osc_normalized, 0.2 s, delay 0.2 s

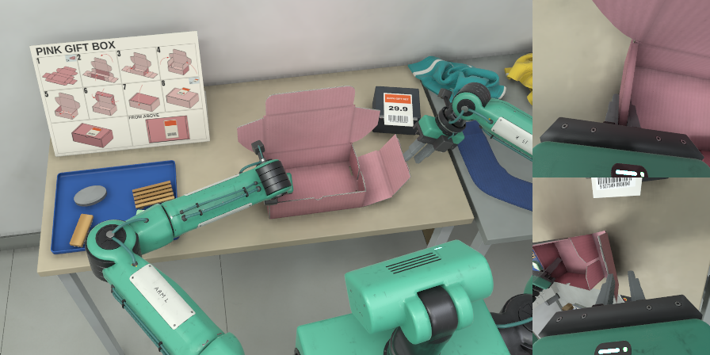R 592 -275 99, 4 47 -88, -8 -88 -47, 25. L 632 93 22, 46 -4 -89, -10 -100 0, 9. Base. Camera -208 282 1286, 57 -13 -81, -24 -97 -1

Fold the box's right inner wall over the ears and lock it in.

[0.000, 0.000, 0.000, 0.000, 0.000, 0.000, 0.54, 0.000, 0.000, 0.000, 0.000, 0.000, 0.000, 0.86, 0.000, 0.000, 0.000]
